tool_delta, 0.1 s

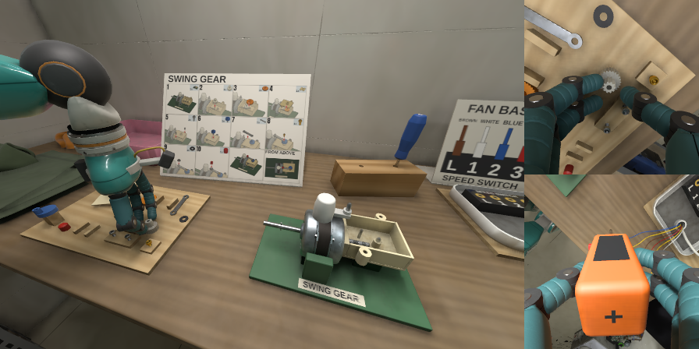R 352 -40 105, 0 100 -1, 80 0 60, 36, tips 0 -26 145, 12 27 146, -12 26 147. L -224 248 232, -1 100 0, 33 0 -94, 16, tips 0 17 145, 12 -16 147, -12 -16 147. Base. Head 5 32. Camera 286, 0 53 85, 100 0 0

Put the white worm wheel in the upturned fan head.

R500500498500500500485t500530487i500475492m500475491 L500499502500500500501t500500500i500500500m500500500 E500500
